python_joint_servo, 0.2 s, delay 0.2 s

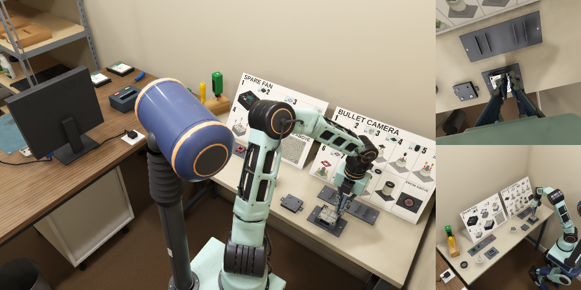R joints -25 31 -55 109 31 56 -41, 457 -140 71, 0 0 -100, -5 -100 0, 8. Torso joints 249. Base. Camera -381 -215 1008, 61 44 -66, 58 -82 -1
arm.servo_j([-0.436, 0.537, -0.959, 1.910, 0.536, 0.972, -0.718])
arm.gripper.move(0.008)
torso.move(0.249)
base.move(0.000, 0.000, 0.000)

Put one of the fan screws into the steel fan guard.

arm.servo_j([-0.421, 0.556, -0.939, 1.913, 0.555, 0.953, -0.729])
arm.gripper.move(0.005)
